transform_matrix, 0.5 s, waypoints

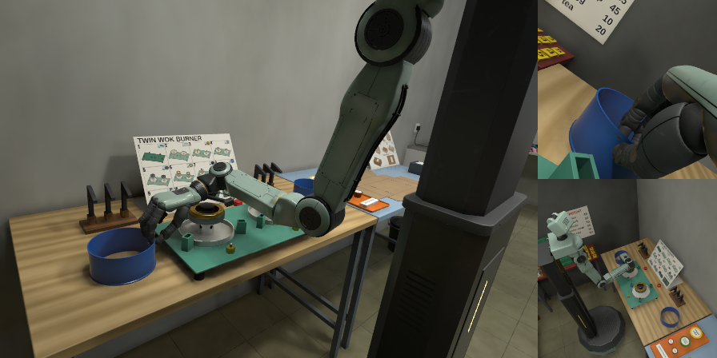R 483 299 70, 0 47 -88, 0 88 47, 1, tips 21 48 148, 28 70 148, 5 66 146, -13 48 80. Base. Camera -247 589 503, 70 -65 -30, -66 -75 10
matrix: -1.000 -0.001 -0.003 0.483 -0.003 0.884 0.468 0.299 0.002 0.468 -0.884 0.070; gripper: 0.001; thumb: 0.021 0.048 0.148; index: 0.028 0.070 0.148; middle: 0.005 0.066 0.146; ring: -0.013 0.048 0.080
base: 0.000 0.000 0.000

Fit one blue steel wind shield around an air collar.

matrix: -1.000 -0.002 -0.002 0.483 -0.003 0.882 0.471 0.299 0.001 0.471 -0.882 0.115; gripper: 0.000; thumb: 0.022 0.060 0.143; index: 0.027 0.063 0.146; middle: 0.006 0.060 0.143
